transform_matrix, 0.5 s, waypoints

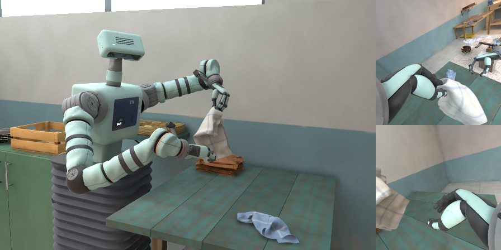R 518 -154 1021, -13 87 -48, 99 15 0, 25, tips 13 20 104, 18 57 105, 3 58 105. L 498 30 1163, -10 -37 -92, -96 28 -1, 0, tips 12 -30 105, 18 -41 105, 3 -39 105. Base. Camera 926 -1256 1324, -39 91 -16, 92 40 3
right matrix: -0.077 0.988 -0.133 0.518 0.476 0.153 0.866 -0.154 0.876 0.003 -0.482 1.021; gripper: 0.025; thumb: 0.013 0.020 0.104; index: 0.018 0.057 0.105; middle: 0.003 0.058 0.105
left matrix: -0.260 -0.961 -0.095 0.498 -0.887 0.276 -0.369 0.030 0.381 -0.011 -0.925 1.163; gripper: 0.000; thumb: 0.012 -0.030 0.105; index: 0.018 -0.041 0.105; middle: 0.003 -0.039 0.105
base: 0.000 0.000 0.000

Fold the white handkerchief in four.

right matrix: -0.073 0.988 -0.136 0.514 0.482 0.154 0.863 -0.150 0.873 -0.003 -0.487 1.024; gripper: 0.024; thumb: 0.013 0.021 0.104; index: 0.018 0.056 0.105
left matrix: -0.530 -0.825 -0.195 0.492 -0.770 0.565 -0.295 0.033 0.354 -0.006 -0.935 1.163; thumb: 0.014 -0.043 0.101; index: 0.017 -0.033 0.101; middle: 0.004 -0.035 0.103
base: 0.000 0.000 -0.001
